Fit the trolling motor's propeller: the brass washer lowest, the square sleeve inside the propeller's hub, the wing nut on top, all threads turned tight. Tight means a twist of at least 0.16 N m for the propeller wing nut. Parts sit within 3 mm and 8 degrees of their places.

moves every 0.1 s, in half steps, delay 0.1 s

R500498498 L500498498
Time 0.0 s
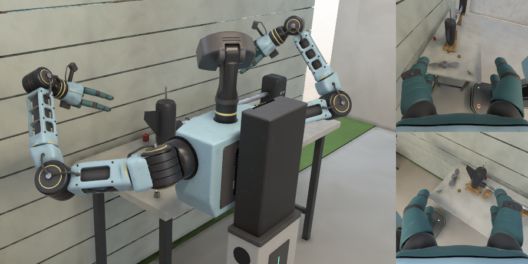C522 R545606676424563517516493598112t519434631i519566631m481566631r481434631e623633643 L423629619554548569582486445111t519566631i519434631m481434631r481566631e417653530

R501494496 L500494498
R501482496e500484500 L500482498e500484500
R501466496e500468502 L501466496e500468500
R500446498e497450503 L501446496e500450502
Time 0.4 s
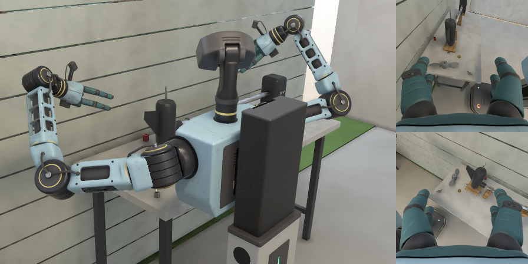C522 R545604676424563517516494598112t519434631i519566631m481566631r481434631e623633643 L423628620554548569582486445111t519566631i519434631m481434631r481566631e417653530

R500440498e496444507 L501440496e500444502
R500438498e497442505 L500438498e499442504
R500444498e499446504 L500446498e500446502
R501444496e500446502 L500444498e500446500
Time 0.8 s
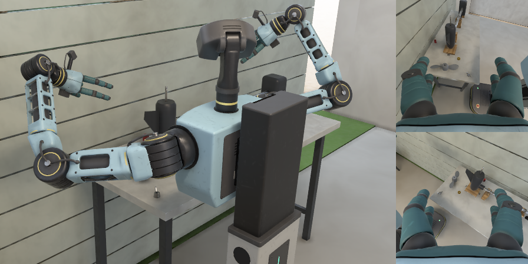C522 R545595676424563517517494598112t519434631i519566631m481566631r481434631e623625644 L423619619554548569582486445111t519566631i519434631m481434631r481566631e416645530

R501444496e500446502 L501444496e500446500
R501444496e500446500 L501444496e500446500
R501446496e500448500 L501446496e500448500
R500450498e500450498 L502450499e500450500
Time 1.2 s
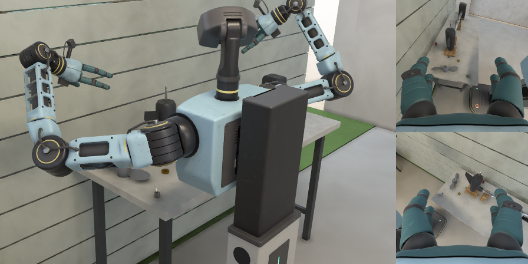C522 R545587676424563517516494598112t519434631i519566631m481566631r481434631e623616644 L423610619554548569582486445111t519566631i519434631m481434631r481566631e416636530

R500460498e504456493 L502460499e500458498
Re504470491 Le501470496
hold
hold
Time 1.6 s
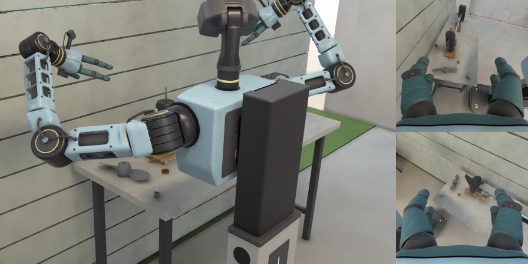C522 R545581676424563517516493598112t519434631i519566631m481566631r481434631e623609644 L423604619554549569582486445111t519566631i519434631m481434631r481566631e416629530

hold
hold
hold
hold
L501498496
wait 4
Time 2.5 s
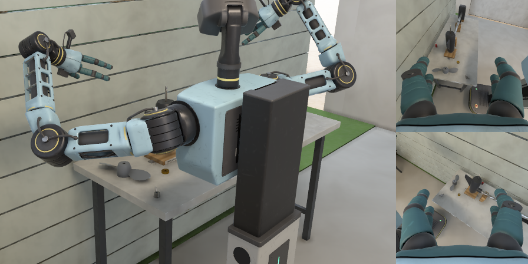C522 R545581677424563517516494598112t519434631i519566631m481566631r481434631e623608643 L423604619554548569582486445111t519566631i519434631m481434631r481566631e417628529

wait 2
R488504499t500507500i500493500m500493500r500507500
R471514501498502500500t500512500i500488500m500488500r500512500
R441530507493510494500t500512500
R413546512488520489500t500511499i500489499m500489499r500511499
R392558515485528486500t500511500i500489500m500489500r500511500
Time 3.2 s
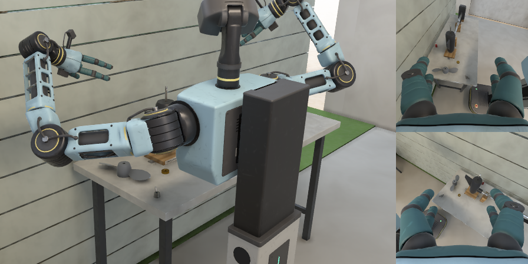C522 R541583677425564517518495598095t519445631i519556632m481556632r481444632e623608644 L423604619554549569582486445111t519566631i519434631m481434631r481566631e417628529

R383570517483532484500t500511494i500489497m500489497r500511497
R386584514481532483500t500513488i500488491m500488491r500512491
R396596514481534485500t500517483i500486486m500486486r500514486
R407608511481534485500t500514485i500484483m500484483r500516483
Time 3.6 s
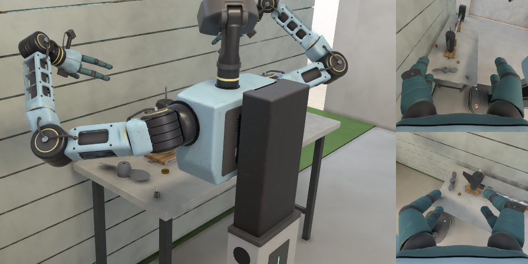C522 R524593680435572522533501594069t519459626i519544629m481544629r481456629e617602653 L423604619554549569582486445111t519566631i519434631m481434631r481566631e417628529

R418618509481534485500t500510489i500487486m500487486r500513486
R426624509481534485500t500508494i500490490m500490490r500509490e417552591
R430628508481534485500t500502497i500493494m500493494r500507494
R434630509481534483500t500503498i500498497m500498497r500502497
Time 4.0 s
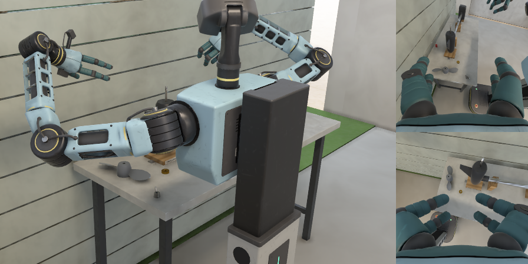C522 R510611683446580524550507587037t519474611i519527612m481527612r481472612e607604665 L423604619554549569582486445111t519566631i519434631m481434631r481566631e417628529

R438632508481534483500t500502499i500498498m500498498r500503498
R443634505481534483500t500502499i500498499m500498499r500502499
R446636504481536483500t500507497i500490495m500490495r500510495
R450638505481536483500t500503499i500496498m500496498r500504498
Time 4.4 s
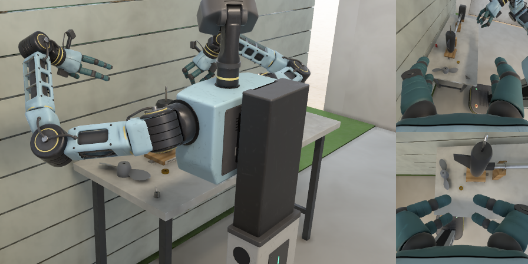C522 R500632685457587524565511575031t519477609i519524609m481524609r481476609e592619676 L423604620554549569582486445111t519566631i519434631m481434631r481566631e417628529

R452638505482534481500t500499501i500500501m500500501r500500501
R453640505482534481500i500504502m500504502r500496502
R453640505482534481500
R455640506481534483500
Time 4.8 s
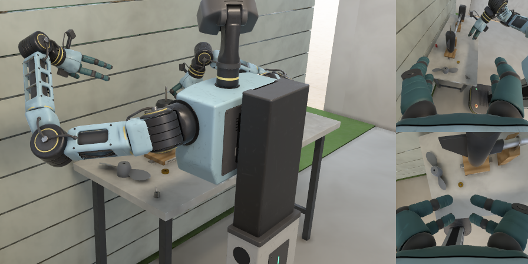C522 R492654686470593521579512560026t519478609i519521608m481521608r481479608e580630679 L423604619554549569582486445111t519566631i519434631m481434631r481566631e417628529

R455640506481534483500
R457642506481534483500
R459642507482534481500
R461642507481534483500
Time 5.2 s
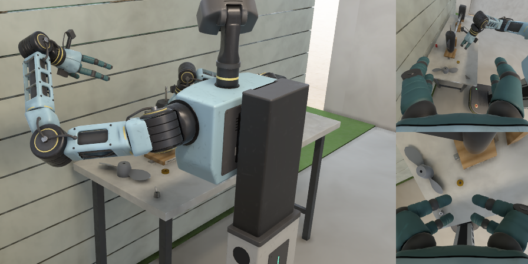C522 R485676687483598514590509543029t519477609i519523609m481523609r481477609e569640678 L423604619554549569582486445111t519566631i519434631m481434631r481566631e417628529

R464642506481534483500
R468642505481534483500
R474634504483530484500
R483610502488522489500
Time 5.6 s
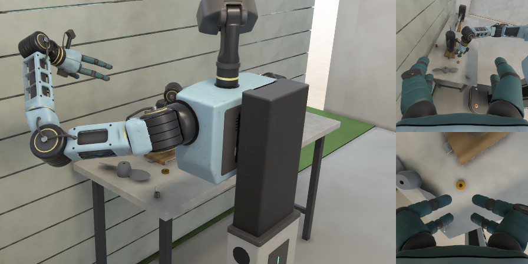C522 R479699688494600505597504525029t519477609i519523609m481523609r481477609e558648675 L423604619554549569582486445111t519566631i519434631m481434631r481566631e417628529

R492580500495514495500
R498548500
hold
hold
